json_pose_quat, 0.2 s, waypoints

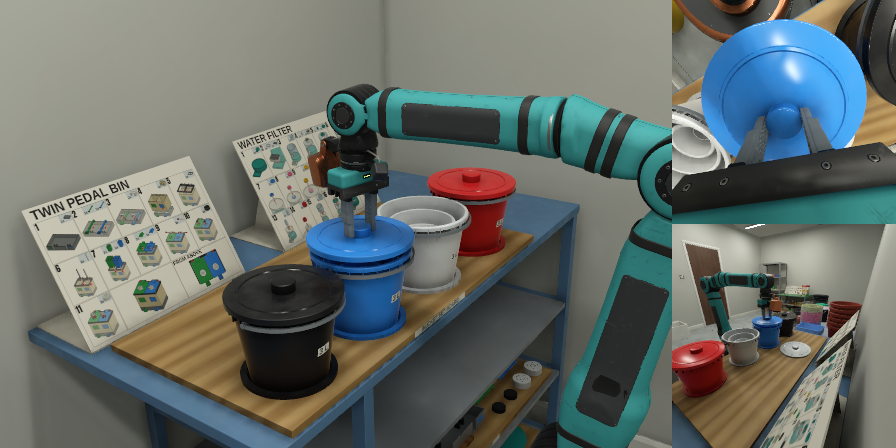R 478 18 211, 0 0 -100, 26 97 0, 42. Camera -248 1043 722, 56 -74 -37, -80 -59 -4
{"arm": {"position": [0.478, 0.018, 0.211], "rotation": [0.000, -0.131, -0.991, -0.001], "gripper": 0.042}}

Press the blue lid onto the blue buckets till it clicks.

{"arm": {"position": [0.479, 0.019, 0.210], "gripper": 0.028}}
